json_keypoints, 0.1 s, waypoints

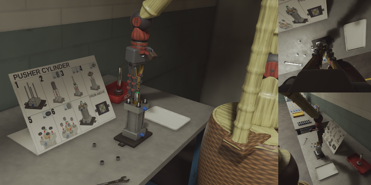R 449 228 191, 0 0 -100, 11 -99 0, 12. Base. Camera -470 909 641, 74 -56 -37, -58 -81 9
{"arm": {"points": [448.9, 228.2, 310.9, 447.1, 244.2, 190.9, 450.7, 212.3, 190.9]}, "base": [0.0, 0.0, 0.000]}

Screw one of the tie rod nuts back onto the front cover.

{"arm": {"points": [449.3, 228.4, 309.2, 448.0, 242.0, 189.2, 451.1, 214.9, 189.2]}, "base": [0.0, -0.1, 0.000]}
